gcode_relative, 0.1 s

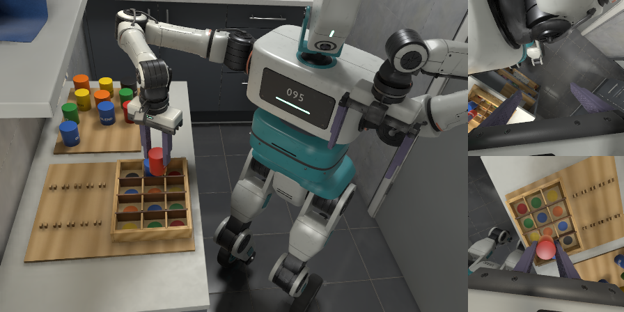R 385 -250 156, -1 -1 -100, 25 -97 0, 46. L 217 214 333, 0 0 -100, 0 100 0, 128. Base. Camera 933 326 911, -62 -38 -68, -59 80 9

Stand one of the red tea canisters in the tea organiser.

T1 G91 G1 X10.0 Y21.4 Z-0.5 A0.0 B0.0 C0.0 S35.4
